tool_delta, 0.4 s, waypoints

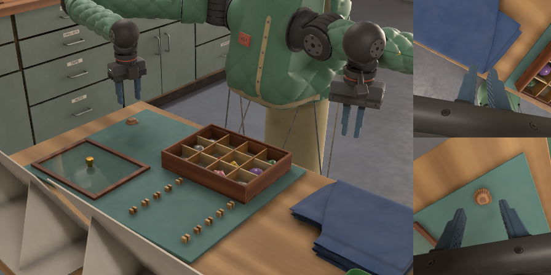R -244 728 1609, 0 100 1, 82 0 57, 50. L 327 591 1124, 0 100 0, -92 0 40, 16. Base. Camera 822, 0 48 88, 100 0 0

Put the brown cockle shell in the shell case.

R491498573501499495500 L500500500 B500500500
